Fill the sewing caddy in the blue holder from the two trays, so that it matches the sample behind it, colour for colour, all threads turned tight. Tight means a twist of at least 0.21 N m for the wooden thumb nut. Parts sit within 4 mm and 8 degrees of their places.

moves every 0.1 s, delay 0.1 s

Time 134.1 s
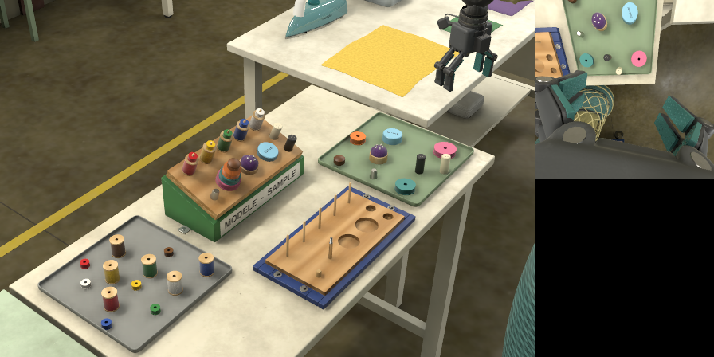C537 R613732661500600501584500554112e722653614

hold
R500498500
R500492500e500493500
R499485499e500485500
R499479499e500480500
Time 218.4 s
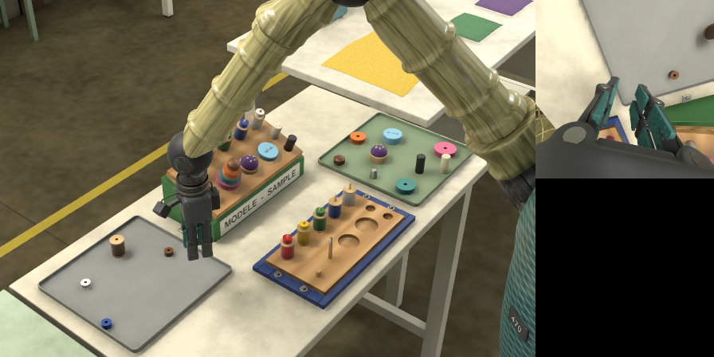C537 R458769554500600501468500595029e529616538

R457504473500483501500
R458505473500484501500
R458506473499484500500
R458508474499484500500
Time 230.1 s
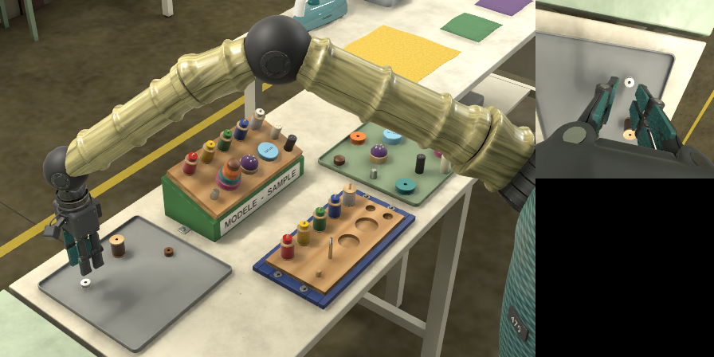C537 R401777554501600500431501572030e502654547

R496507500500501501500
R499503500
hold
hold
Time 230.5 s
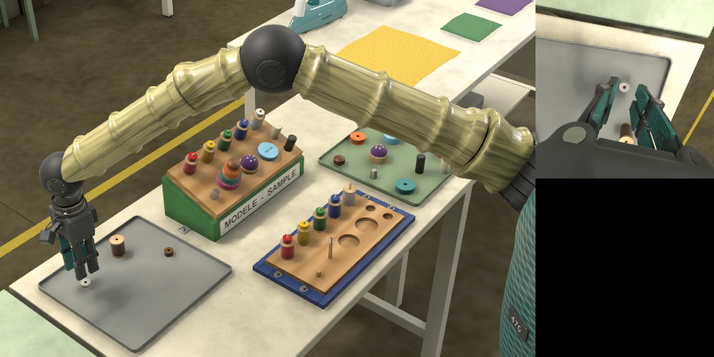C537 R399780554500600500431500573030e500658546

hold
hold
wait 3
R501504500
R501510500
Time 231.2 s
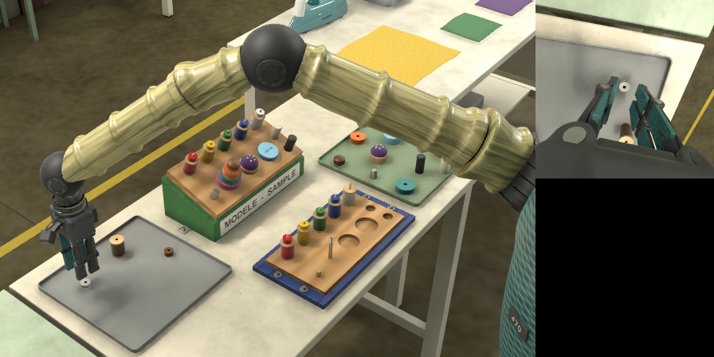C537 R399780554500600500431500573030e500658547

R501518500
R500521499
R500518499
R501513499
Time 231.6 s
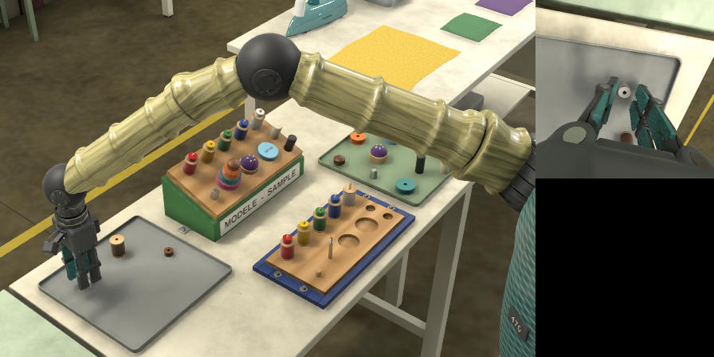C537 R399788554500600500431500573030e498662547

R501507500
R500503500
R500501499
hold
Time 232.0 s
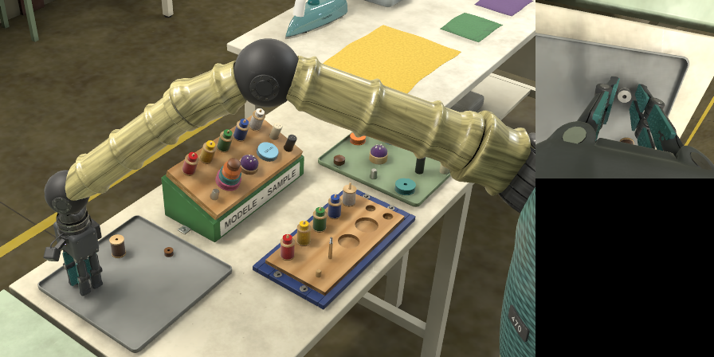C537 R400791554500600500431500573030e497665547

R501500500500500500470
R501499500e500500496
hold
hold
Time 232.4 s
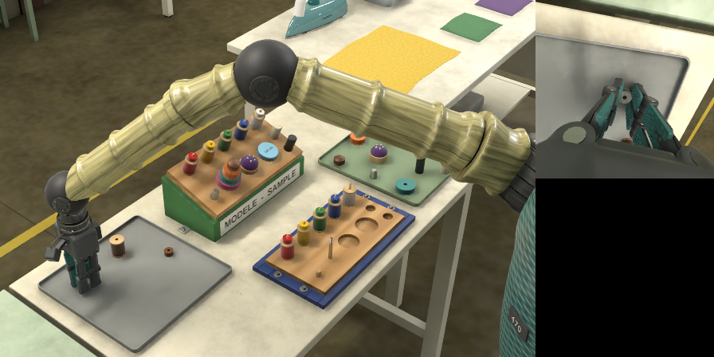C537 R400792554500600500431500573016e497665546

R500498500
R500493500
R502486500
R508478500
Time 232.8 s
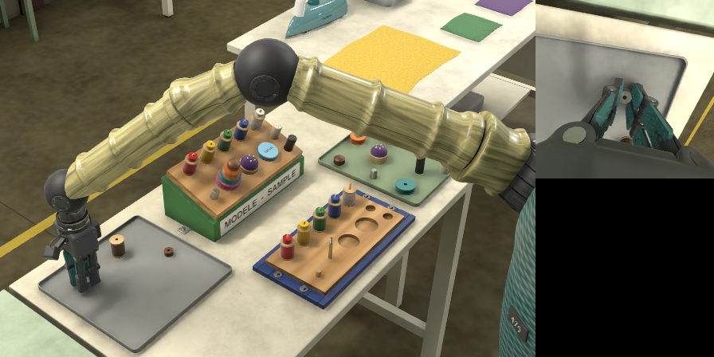C537 R400790554500600500431500573016e498664546

R516472501
R529471502
R540473503
R547478505
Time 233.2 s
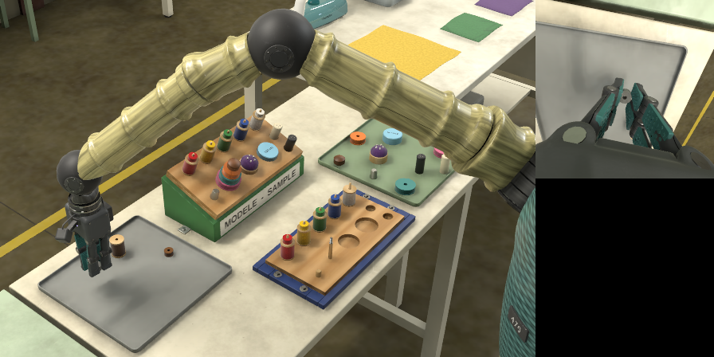C537 R409779555499600500431500573016e504651547

R550483507
R551488508
R550491509
R551492510
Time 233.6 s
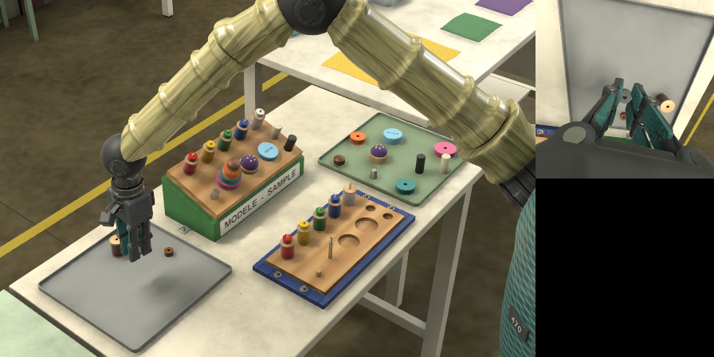C537 R431772558499600500431499573016e516632550

R551493511
R551495513
R550497514e523477507
R550497516
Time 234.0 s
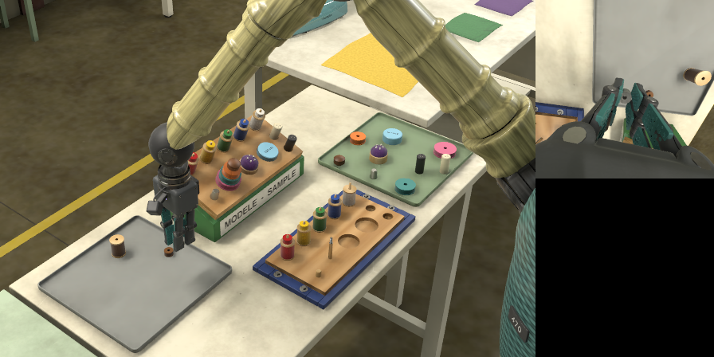C537 R453769564499600500431500572016e528620555

R549497517
R549498518
R548499520
R547500521
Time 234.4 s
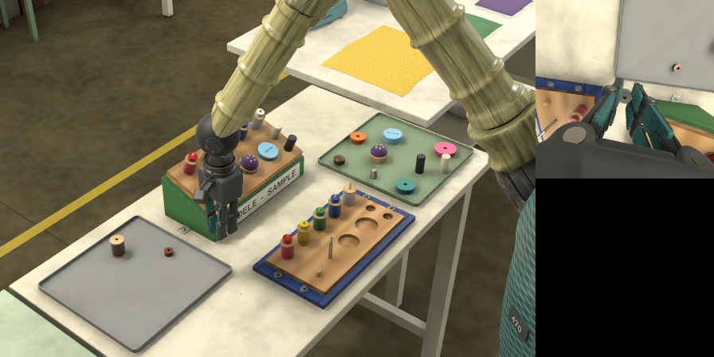C537 R475769572499600500431500573016e539611560

R547500522
R546499523
R545499524
R545500526
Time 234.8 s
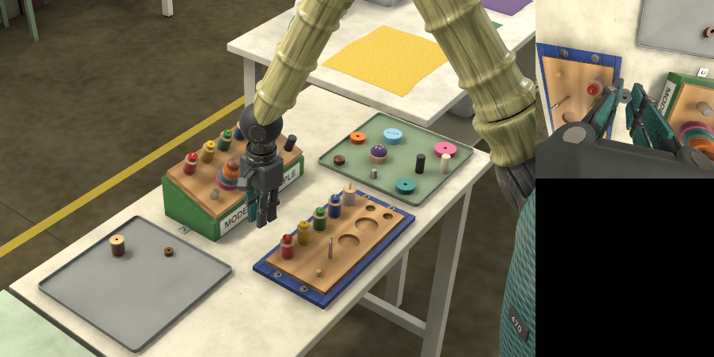C537 R496769582500600500431500573016e550605568

R544500528
R543500529
R542500530
R541500532
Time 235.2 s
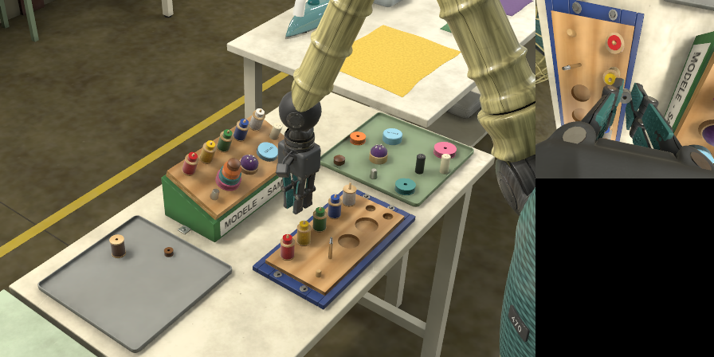C537 R516769594500600499431500572016e561602577

R540500533
R538501533
R536502533
R531502530
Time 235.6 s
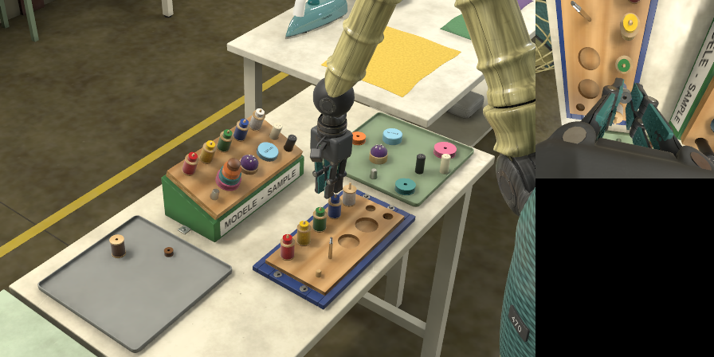C537 R533770608500600499431500572016e574601588

R525502525e510501508
R517502519e502500501
R511502513e498501500
R507502508e497501500
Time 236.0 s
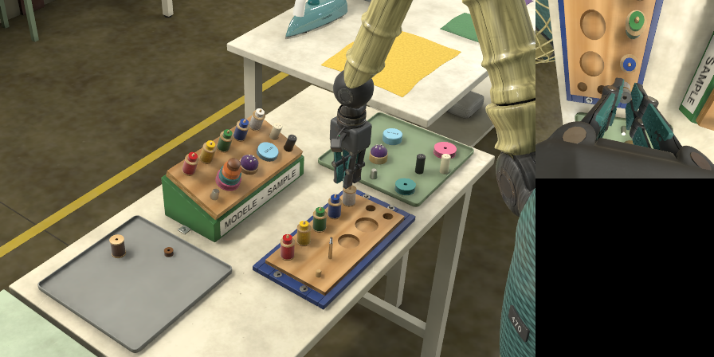C537 R543771618500600500431500573016e580601593

R504502505e498501501
Re499501501
hold
hold
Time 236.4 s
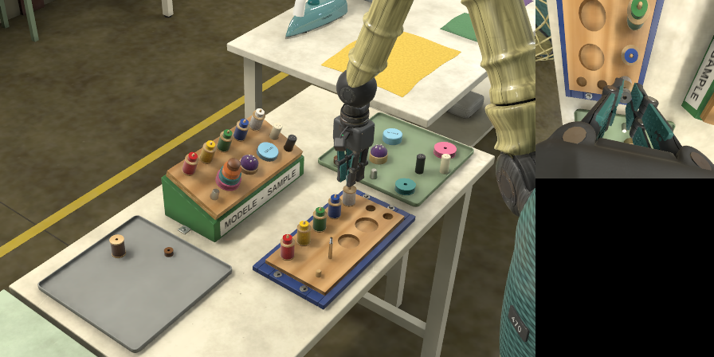C537 R545772620500600500431500573016e580602594

hold
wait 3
R500502500500500501500
R500504500
R500504500
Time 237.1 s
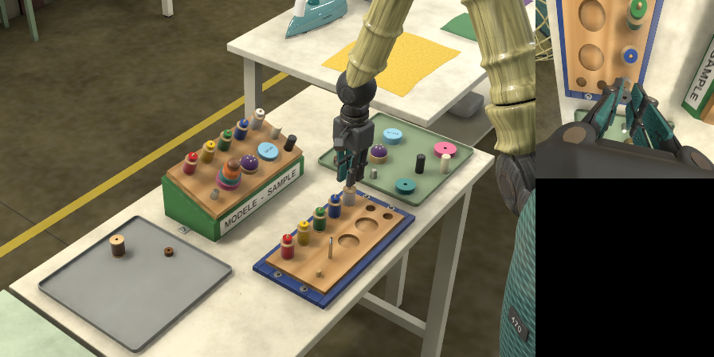C537 R545772620500600500431500573016e580602594

R500505499
R500508499
R500511500
R500510500
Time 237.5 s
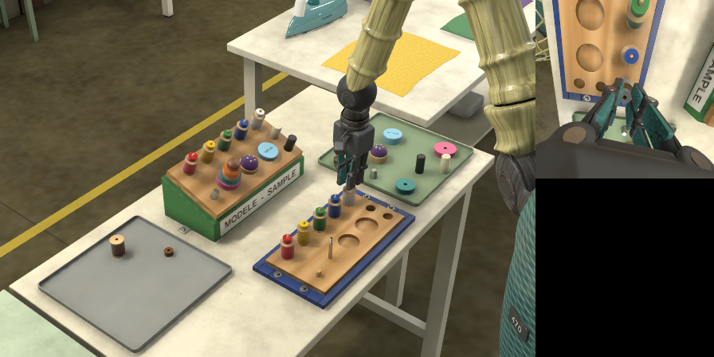C537 R545775620500600500431500573016e578604596

R500506500
R500502499
hold
hold
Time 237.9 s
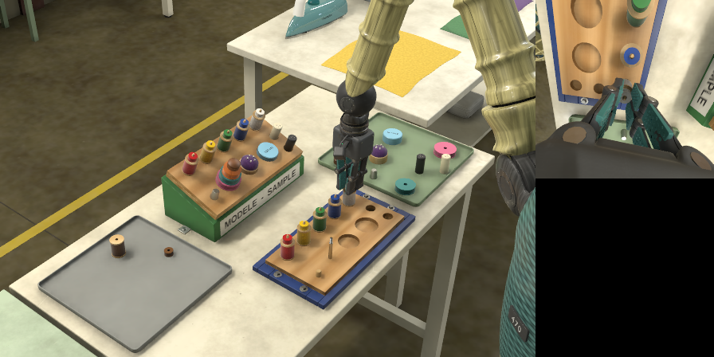C537 R545778620499600500431500573016e575606598

hold
R500501499500500500511
hold
hold
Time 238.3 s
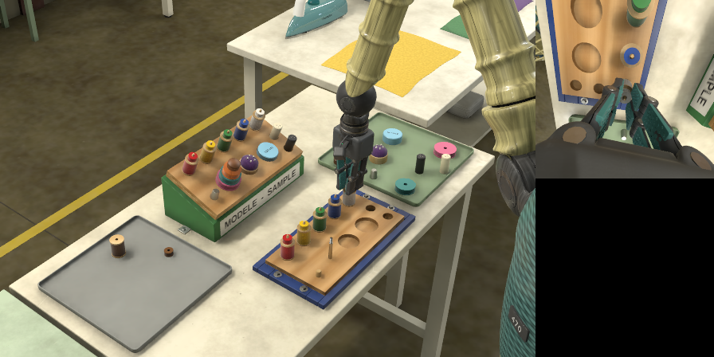C537 R545778620500600500431500573019e575606597

hold
R501495500
R500489500
R500482499
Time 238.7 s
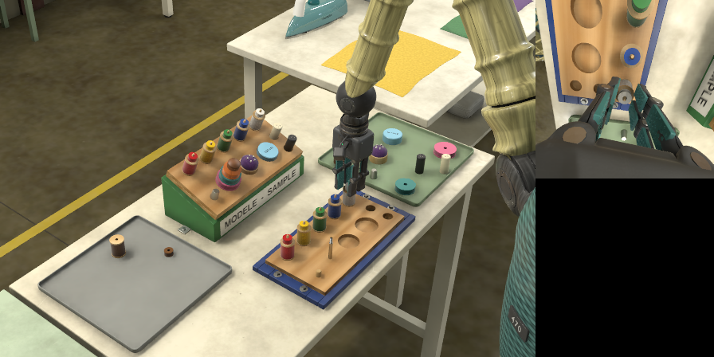C537 R545777620500600500431500573027e575605597

R500477499e512485483
R500477499e506485478
R500483499e502489481
R500490500e501494487
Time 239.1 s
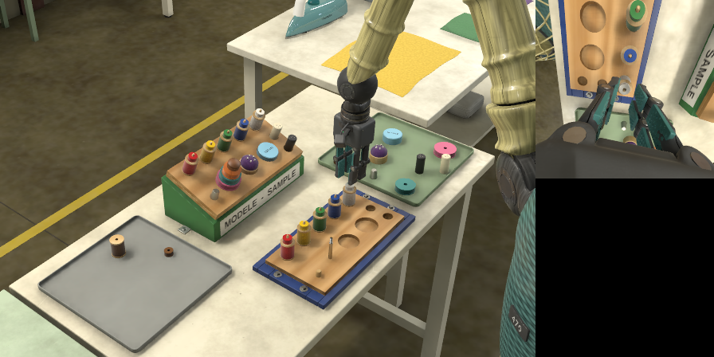C537 R545768620499600500431499573027e580600590

R500496500e500498494
Re500499499
hold
hold
